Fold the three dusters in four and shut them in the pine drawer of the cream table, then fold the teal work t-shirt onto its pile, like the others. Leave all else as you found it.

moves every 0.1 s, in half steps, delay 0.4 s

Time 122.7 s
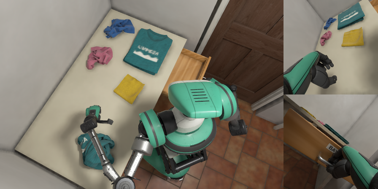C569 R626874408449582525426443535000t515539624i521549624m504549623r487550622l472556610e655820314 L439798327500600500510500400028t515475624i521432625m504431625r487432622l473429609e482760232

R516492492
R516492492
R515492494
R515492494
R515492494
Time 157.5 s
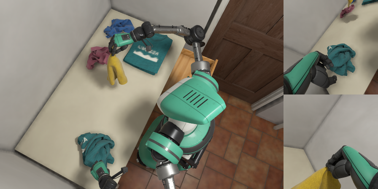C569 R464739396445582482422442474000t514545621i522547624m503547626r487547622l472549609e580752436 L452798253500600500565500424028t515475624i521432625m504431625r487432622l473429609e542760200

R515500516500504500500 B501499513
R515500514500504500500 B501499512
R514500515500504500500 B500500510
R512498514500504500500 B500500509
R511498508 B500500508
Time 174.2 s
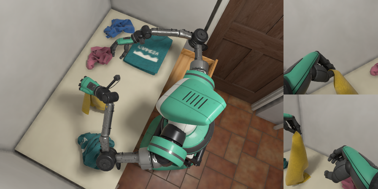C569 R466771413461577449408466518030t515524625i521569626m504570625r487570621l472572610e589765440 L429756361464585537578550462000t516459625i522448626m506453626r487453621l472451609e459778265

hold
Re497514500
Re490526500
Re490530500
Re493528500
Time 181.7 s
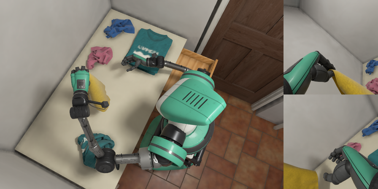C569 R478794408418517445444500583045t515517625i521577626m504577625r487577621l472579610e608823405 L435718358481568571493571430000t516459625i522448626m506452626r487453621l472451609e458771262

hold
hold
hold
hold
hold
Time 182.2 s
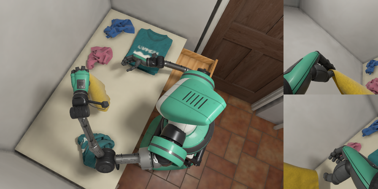C569 R478794408418517445444500583045t515517625i521577626m504577625r487577621l472579610e608823405 L435718358481568571493571430000t516459625i522448626m506452626r487453621l472451609e458771262

hold
hold
hold
hold
hold
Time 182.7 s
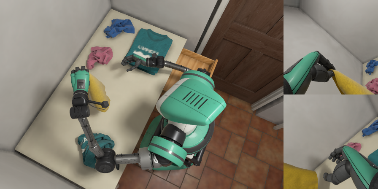C569 R478794408418517445444500583045t515517625i521577626m504577625r487577621l472579610e608823405 L435718358481568571493571430000t516459625i522448626m506452626r487453621l472451609e458771262

hold
hold
hold
hold
hold
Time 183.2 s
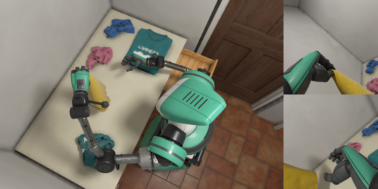C569 R478794408418517445444500583045t515517625i521577626m504577625r487577621l472579610e608823405 L435718358481568571493571430000t516459625i522448626m506452626r487453621l472451609e458771262

hold
hold
hold
hold
hold
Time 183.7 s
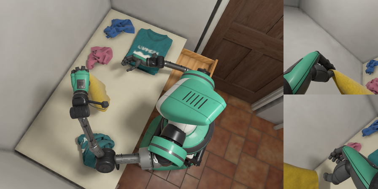C569 R478794408418517445444500583045t515517625i521577626m504577625r487577621l472579610e608823405 L435718358481568571493571430000t516459625i522448626m506452626r487453621l472451609e458771262

hold
hold
hold
hold
hold
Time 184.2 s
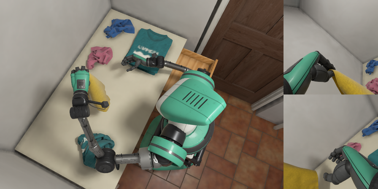C569 R478794408418517445444500583045t515517625i521577626m504577625r487577621l472579610e608823405 L435718358481568571493571430000t516459625i522448626m506452626r487453621l472451609e458771262

hold
hold
hold
hold
hold
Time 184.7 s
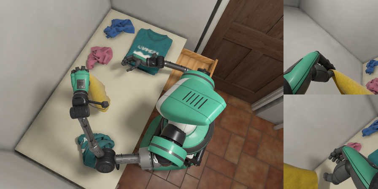C569 R478794408418517445444500583045t515517625i521577626m504577625r487577621l472579610e608823405 L435718358481568571493571430000t516459625i522448626m506452626r487453621l472451609e458771262

hold
hold
hold
hold
hold
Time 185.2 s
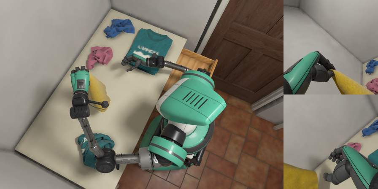C569 R478794408418517445444500583045t515517625i521577626m504577625r487577621l472579610e608823405 L435718358481568571493571430000t516459625i522448626m506452626r487453621l472451609e458771262

hold
hold
hold
hold
hold
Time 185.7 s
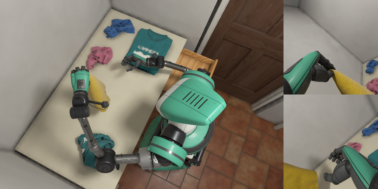C569 R478794408418517445444500583045t515517625i521577626m504577625r487577621l472579610e608823405 L435718358481568571493571430000t516459625i522448626m506452626r487453621l472451609e458771262

hold
hold
hold
hold
hold
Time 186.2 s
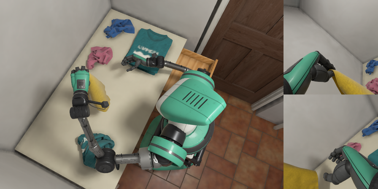C569 R478794408418517445444500583045t515517625i521577626m504577625r487577621l472579610e608823405 L435718358481568571493571430000t516459625i522448626m506452626r487453621l472451609e458771262

hold
hold
hold
hold
hold
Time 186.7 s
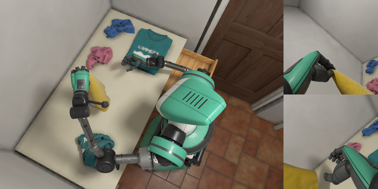C569 R478794408418517445444500583045t515517625i521577626m504577625r487577621l472579610e608823405 L435718358481568571493571430000t516459625i522448626m506452626r487453621l472451609e458771262

hold
hold
hold
L500500500499494502500
L500500503499486502500
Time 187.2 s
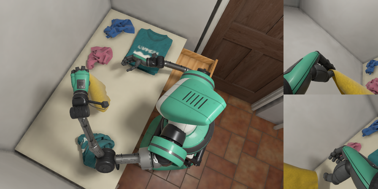C569 R478794408418517445444500583045t515517625i521577626m504577625r487577621l472579610e608823405 L435718358481568571493571430000t516459625i522448626m506452626r487453621l472451609e458771262

L499498504500478500500
L500498507500470500500
L500498507500468500500
L500498507502468501500
L498498509502468501500e501480496
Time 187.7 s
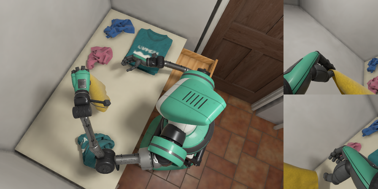C569 R478794408418517445444500583045t515517625i521577626m504577625r487577621l472579610e608823405 L435719358476568569498570429000t516459625i522448626m506452626r487453621l472451609e458771262

L500500510500466500500
L501498508500466500500
L502500511500468500500
L502498511499468502500
L502498511499468502500
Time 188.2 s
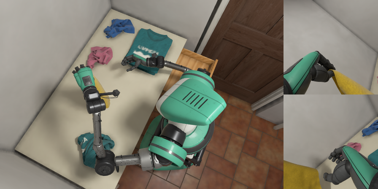C569 R478794408418517445444500583045t515517625i521577626m504577625r487577621l472579610e608822405 L434719360458568559518571432000t516459625i522448626m506453626r487453621l472451609e458767260

L503498510502468501500
L503498510502466501500
L502498511500466500500
L503498512500468500500
L503498512499468502500
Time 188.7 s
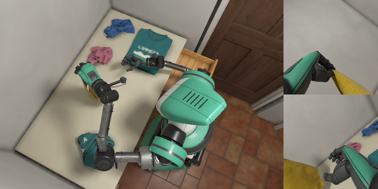C569 R478794408418517445444500583045t515517625i521577626m504577625r487577621l472579610e608822405 L433719362443569546536570438000t516459625i522448626m506453625r487453621l472451609e458762265

L504500511499468502500
L504500511500466500500m499510494
L503500512500466500500
L503498512500468500500e516466545
L505500514500468500500
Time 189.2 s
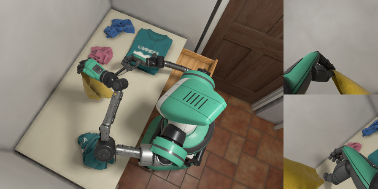C569 R478794408418517445444500583045t515517625i521577626m504577625r487577621l472579610e608822405 L433718365432568527552571452000t516459625i522448626m506454625r487453621l472451609e459755275

L505500514500468500500
L504500515499468502500
L504500515499468502500
L505502516500468500500
L507502518500468500500e537462548
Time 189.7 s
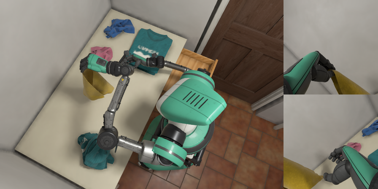C569 R478794408418517445444500583045t515517625i521577626m504577625r487577621l472579610e608822405 L434719367427569504565571472000t515459624i522448626m505454624r487453621l472451609e463748287

L507504520497468500500e552418527
L505502516499468502500e563406522
L503496510502468501500e568426533
L503500512501468498500e570456550
L504502515500468500500e572478561
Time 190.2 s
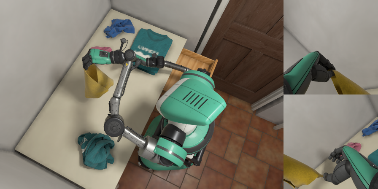C569 R478794408418517445444500583045t515517625i521577626m504577625r487577621l472579610e608822405 L435720371430569482571570491000t515459624i522448626m505455624r487453621l472451609e470741301

L504500515500474500500e560498557
L504500511500482500500e542508544
L502500504e522506521
hold
hold
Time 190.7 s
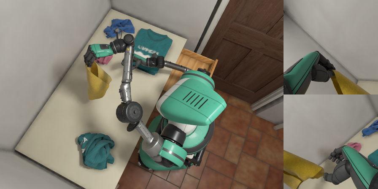C569 R478794408418517445444500583045t515517625i521577626m504577625r487577621l472579610e608822405 L436720374438568461570571513000t515458624i522448626m505455624r487453621l472451609e488725311

hold
hold
hold
hold
hold
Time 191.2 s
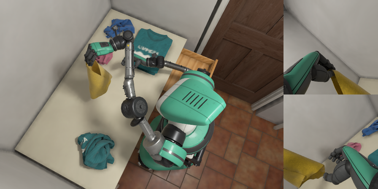C569 R478794408418517445444500583045t515517625i521577626m504577625r487577621l472579610e608823405 L437720374440568458569570517000t515458624i522448626m505455624r487453621l472451609e494726317

hold
hold
hold
hold
hold
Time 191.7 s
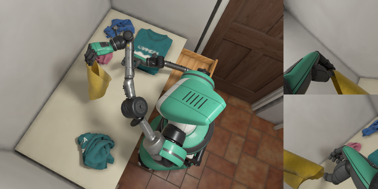C569 R478794408418517445444500583045t515517625i521577626m504577625r487577621l472579610e608823405 L437720375440568458569570517000t515458624i522448626m505455624r487453621l472451609e494726317

hold
hold
hold
hold
hold
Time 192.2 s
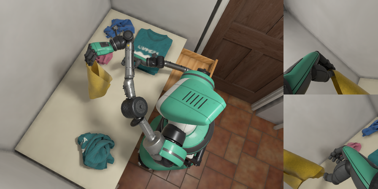C569 R478794408418517445444500583045t515517625i521577626m504577625r487577621l472579610e608823405 L437720375440568458569570516000t515458624i522448626m505455624r487453621l472451609e494726317

hold
hold
hold
hold
hold
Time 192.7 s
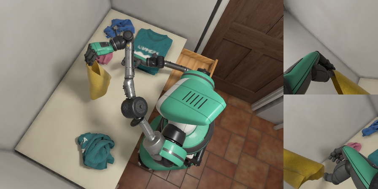C569 R478794408418517445444500583045t515517625i521577626m504577625r487577621l472579610e608823405 L437720375440568458569570517000t515458624i522448626m505455624r487453621l472451609e494726317

hold
hold
hold
hold
hold
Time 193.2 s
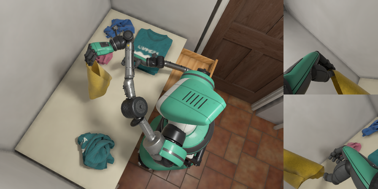C569 R478794408418517445444500583045t515517625i521577626m504577625r487577621l472579610e608823405 L437720375440568458569570517000t515458624i522448626m505455624r487453621l472451609e494726317

hold
hold
hold
hold
hold
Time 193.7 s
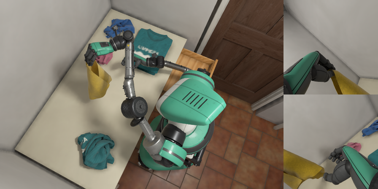C569 R478794408418517445444500583045t515517625i521577626m504577625r487577621l472579610e608823405 L437720375440568458569570516000t515458624i522448626m505455624r487453621l472451609e494726317

hold
hold
hold
hold
hold
